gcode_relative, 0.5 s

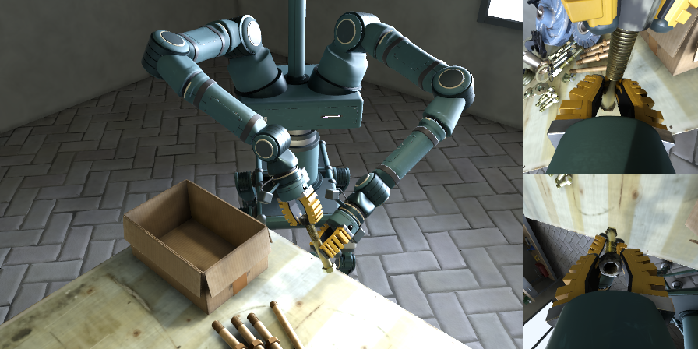R 634 -32 196, 32 38 -87, -46 -74 -50, 28. L 658 5 120, 59 -69 -41, -79 -40 -47, 16. Camera 1517 -141 933, -82 1 -57, 3 100 -3

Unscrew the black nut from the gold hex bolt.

T1 G91 G1 X0.0 Y-0.3 Z0.3 A-0.3 B0.0 C0.6 S44.3
T2 G91 G1 X0.0 Y0.0 Z0.0 A0.0 B0.0 C0.0 S7.1
